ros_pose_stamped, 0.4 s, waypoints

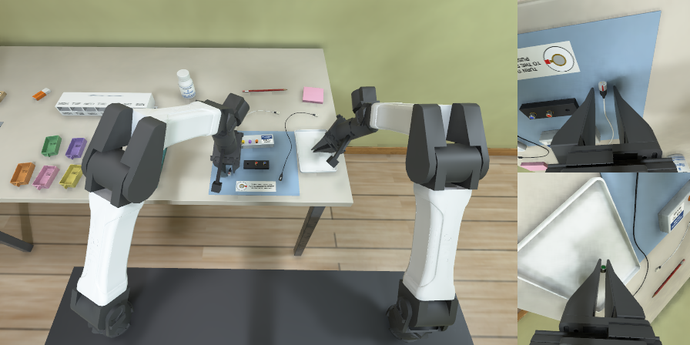R 539 -172 24, 33 48 -81, 47 66 58, 7. L 462 97 14, 25 -1 -97, 5 100 0, 24. Camera 24 1 691, 54 1 -84, 1 -100 0
right_pose: {position: {x: 0.5394, y: -0.1718, z: 0.0238}, orientation: {x: 0.291, y: 0.906, z: 0.293, w: 0.090}}
right_gripper: {position: 0.0071}
left_pose: {position: {x: 0.4616, y: 0.0972, z: 0.0145}, orientation: {x: 0.024, y: 0.991, z: -0.003, w: 0.128}}
left_gripper: {position: 0.0244}

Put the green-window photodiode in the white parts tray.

right_pose: {position: {x: 0.5395, y: -0.1718, z: 0.0178}, orientation: {x: 0.291, y: 0.906, z: 0.293, w: 0.089}}
right_gripper: {position: 0.0000}
left_gripper: {position: 0.0243}
